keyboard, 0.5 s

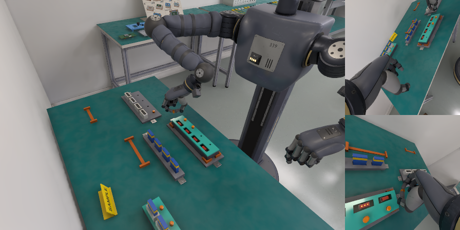R 10 575 702, -3 100 1, -99 -3 15, 1, tips 17 34 106, 19 57 108, 7 44 65, -10 42 58, -22 41 53. L 357 464 366, 2 100 0, 100 -2 -2, 27, tips 15 -18 124, 15 -76 125, 7 -43 74, -10 -40 66, -21 -39 59. Base. Camera 646, 1 64 77, 100 -1 0

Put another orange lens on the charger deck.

R> d79 f2 s78 q31 j1 x1
